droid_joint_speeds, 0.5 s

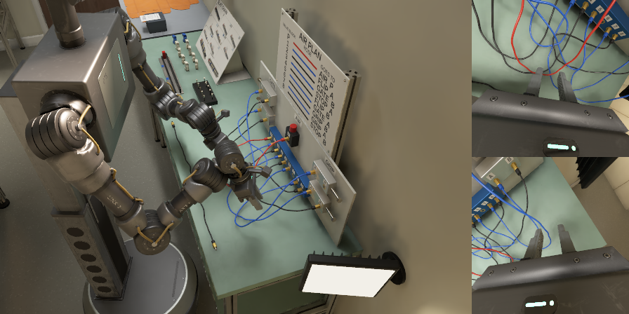R joints 22 7 -28 113 9 -107 22, 546 -161 214, 43 -3 -90, -5 -100 1, 30. L joints 16 12 -46 119 -5 -109 89, 442 105 158, 41 10 -91, 58 -79 18, 30. Torso joints 938. Base. Camera 491 -925 1177, -1 70 -71, 100 2 0

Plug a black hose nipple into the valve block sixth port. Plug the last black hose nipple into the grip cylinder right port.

[-0.04, 0.29, -0.49, 0.15, 0.01, -0.08, 1.04, 0.73, -0.46, 0.55, 0.10, 0.52, 0.14, 0.00, 0.54, 0.72, 0.001, 0.000, 0.000, 0.000]
